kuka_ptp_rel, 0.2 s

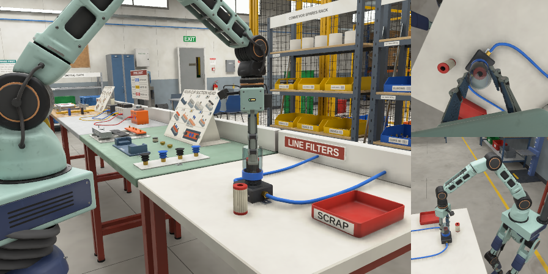R joints 35 35 10 91 -8 54 -140, 505 -252 124, 0 -1 -100, 88 47 -1, 55. Torso joints 389. Base. Camera -289 -665 339, 80 58 -18, 58 -81 -3

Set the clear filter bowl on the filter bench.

PTP_REL {A1 0.16, A2 -1.58, A3 0.32, A4 -0.79, A5 0.28, A6 2.34, A7 -0.16}
GRIP(41.1)
